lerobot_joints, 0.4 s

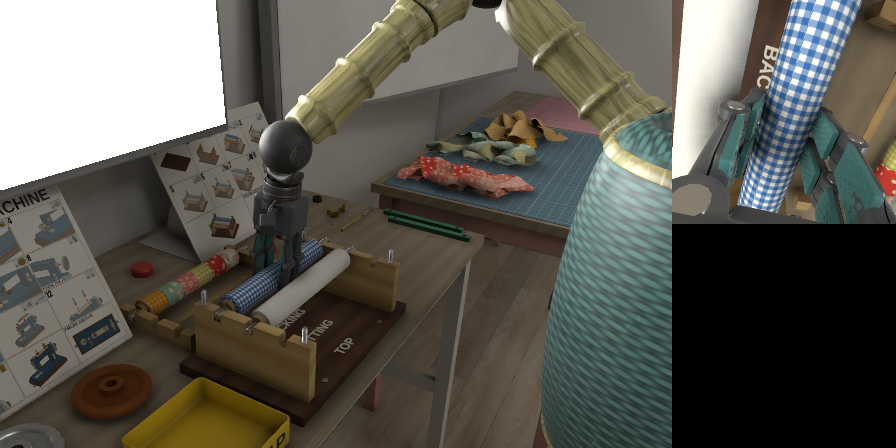R joints 129 7 50 106 -57 -51 -22, 650 120 863, 6 3 -100, 99 11 7, 41. Torso joints 501. Base. Camera 19 851 1394, 52 -75 -41, -81 -58 4
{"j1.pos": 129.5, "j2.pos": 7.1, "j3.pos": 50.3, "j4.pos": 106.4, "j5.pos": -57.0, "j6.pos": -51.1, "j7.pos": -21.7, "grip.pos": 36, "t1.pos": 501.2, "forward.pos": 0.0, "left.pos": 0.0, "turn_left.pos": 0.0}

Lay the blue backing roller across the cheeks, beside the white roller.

{"j1.pos": 129.5, "j2.pos": 6.8, "j3.pos": 50.1, "j4.pos": 106.3, "j5.pos": -57.1, "j6.pos": -51.1, "j7.pos": -21.6, "grip.pos": 26, "t1.pos": 501.3, "forward.pos": 0.0, "left.pos": 0.0, "turn_left.pos": 0.0}
